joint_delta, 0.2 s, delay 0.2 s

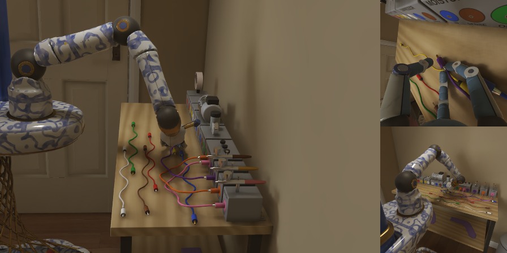R joints -4 63 -34 96 -93 -81 -152, 560 16 24, 19 75 -64, -18 -61 -77, 23, tips 0 -32 147, 11 7 147, -11 6 147. Torso joints 531. Base. Camera 405 -1501 660, 13 93 -35, 99 -11 6

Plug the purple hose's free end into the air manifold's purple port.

R501501500501499500499501t500500500i500500500m500500500 B500500500
